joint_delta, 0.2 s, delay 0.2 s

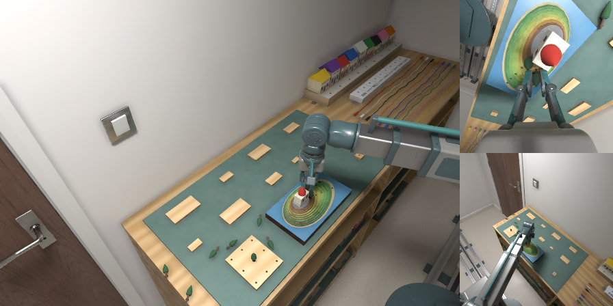R joints -26 92 61 61 0 -92 -100, 575 251 943, 0 0 -100, 81 59 0, 14. Torso joints 659. Base. Camera 247 843 1696, 56 -48 -68, -69 -72 -7

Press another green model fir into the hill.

R500489501501501506500486 B500500500
